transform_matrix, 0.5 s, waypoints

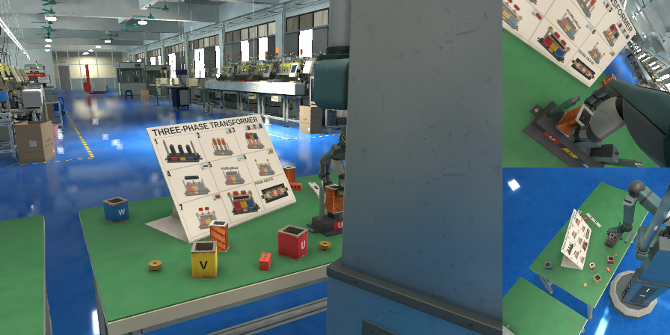R 244 369 109, 10 -2 -99, 35 94 1, 35, tips 15 20 124, 21 70 125, 4 70 125. Base. Camera -671 -188 416, 71 67 -23, 68 -73 -1
matrix: -0.933 0.346 0.101 0.244 0.345 0.938 -0.022 0.369 -0.102 0.014 -0.995 0.109; gripper: 0.035; thumb: 0.015 0.020 0.124; index: 0.021 0.070 0.125; middle: 0.004 0.070 0.125
base: 0.000 0.000 0.000

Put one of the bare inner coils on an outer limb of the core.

matrix: -0.934 0.344 0.100 0.243 0.344 0.939 -0.019 0.369 -0.100 0.016 -0.995 0.091; gripper: 0.020; thumb: 0.015 0.040 0.120; index: 0.020 0.057 0.122; middle: 0.004 0.063 0.123
